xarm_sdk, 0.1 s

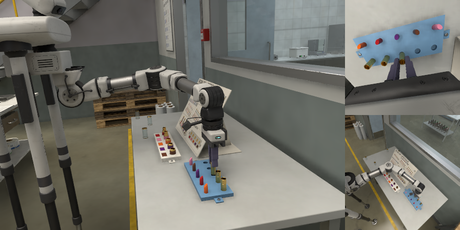R 730 -362 60, 0 0 -100, 0 100 0, 16. Base. Camera 479 -1170 459, 14 95 -26, 98 -17 -7
arm.set_servo_cartesian([729.9, -361.7, 59.8, 179.8, 0.0, 179.8])
arm.set_gripper_position(122)
base.move(0.0, 0.0, 0.0)

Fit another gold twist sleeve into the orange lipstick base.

arm.set_servo_cartesian([723.0, -338.0, 79.8, 179.8, -0.1, 179.9])
arm.set_gripper_position(0)
base.move(0.0, 0.1, 0.0)
